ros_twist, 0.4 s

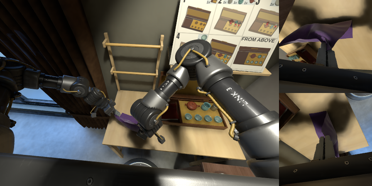R 340 -3 169, 27 10 -96, -88 43 -21, 2. L 432 171 139, -2 -51 -86, 78 53 -33, 2. Base. Head 5 52. Camera 125 7 758, 62 5 -78, 8 -100 0

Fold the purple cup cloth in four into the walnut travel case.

right_twist: {linear: {x: -0.045, y: 0.021, z: -0.046}, angular: {x: 0.00, y: 0.00, z: 0.00}}
right_gripper: {position: 0.004}
left_twist: {linear: {x: -0.042, y: 0.021, z: -0.044}, angular: {x: 0.00, y: 0.00, z: 0.00}}
left_gripper: {position: 0.004}
cmd_vel: {linear: {x: 0.000, y: 0.000}, angular: {z: 0.000}}
head: {pan: 0.00, tilt: 0.00}
